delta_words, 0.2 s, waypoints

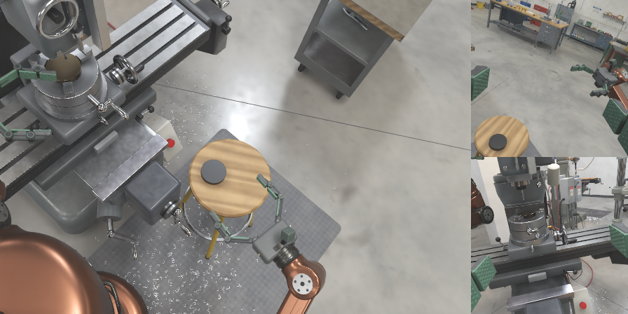R 157 996 336, -62 8 78, 77 -15 62, 138. L -260 844 466, 99 14 10, 11 -6 -99, 138. Camera 2225, 14 91 40, 99 -16 0

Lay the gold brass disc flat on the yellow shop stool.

R left 21 up 2 away 17 tipaway 0 close 20 L right 1 tipaway 0
